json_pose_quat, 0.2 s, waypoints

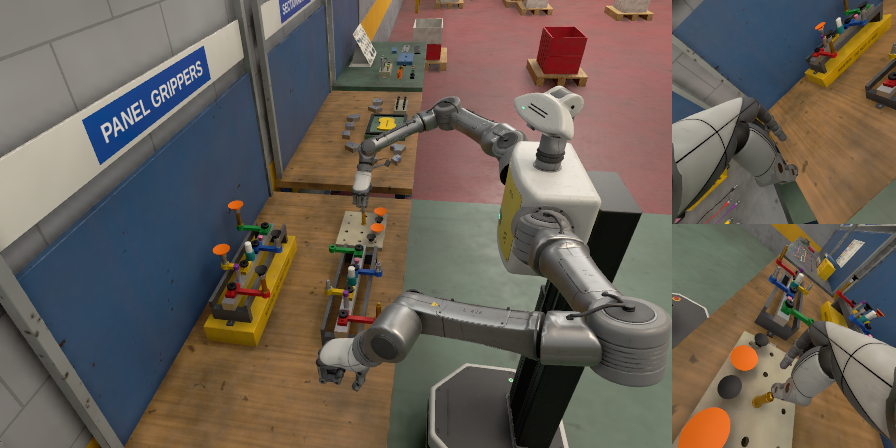R 591 -407 122, 1 0 -100, 14 99 0, 15, tips 15 29 134, 17 72 135, 7 47 80, -11 44 71. L 502 550 333, 0 0 -100, -98 20 0, 26, tips 14 -21 134, 16 -80 136, 7 -47 80, -11 -44 71. Base. Camera 372 1093 1134, 18 -79 -58, -98 -19 -5
{"right": {"position": [0.591, -0.407, 0.122], "rotation": [0.003, 0.071, 0.997, 0.002], "gripper": 0.015, "thumb": [0.015, 0.029, 0.134], "index": [0.017, 0.072, 0.135], "middle": [0.007, 0.047, 0.080], "ring": [-0.011, 0.044, 0.071]}, "left": {"position": [0.502, 0.550, 0.333], "rotation": [0.000, -0.632, 0.775, 0.001], "gripper": 0.026, "thumb": [0.014, -0.021, 0.134], "index": [0.016, -0.080, 0.136], "middle": [0.007, -0.047, 0.080], "ring": [-0.011, -0.044, 0.071]}, "base": [0.000, 0.000, 0.000]}

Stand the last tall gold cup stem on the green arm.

{"right": {"position": [0.597, -0.429, 0.117], "rotation": [0.004, 0.071, 0.997, -0.001]}}
